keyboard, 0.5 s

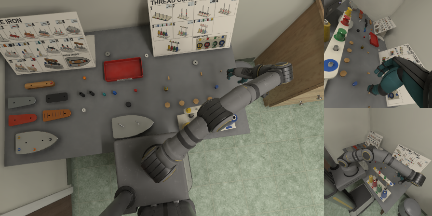R 321 900 309, -2 100 1, -88 -2 47, 33, tips 12 16 105, 18 62 105, 4 62 106. Base. Camera 1095, 0 98 20, 100 0 0

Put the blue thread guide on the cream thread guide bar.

> a26 f103 w11 q14 l1
